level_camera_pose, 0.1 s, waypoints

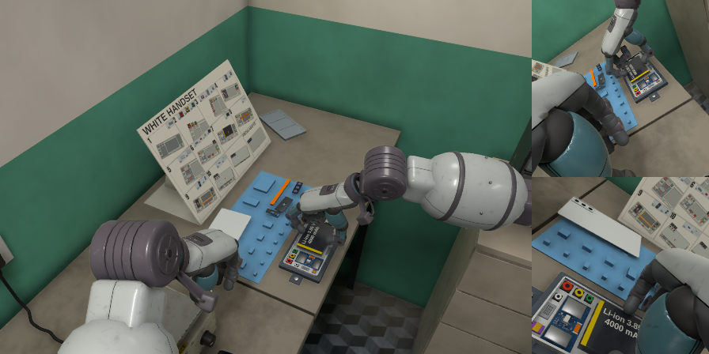R 117 760 660, -1 100 -1, -88 0 47, 32, tips 23 23 138, 24 94 140, 9 55 80. L -84 632 424, 0 100 0, -45 0 -89, 30, tips 21 -33 153, 30 -83 155, 6 -83 154. Base. Camera 786, 0 66 75, 100 0 0
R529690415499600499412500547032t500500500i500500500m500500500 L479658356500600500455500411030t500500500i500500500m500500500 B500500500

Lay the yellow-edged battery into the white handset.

R529691415495600493411499546016t500509498i501492498
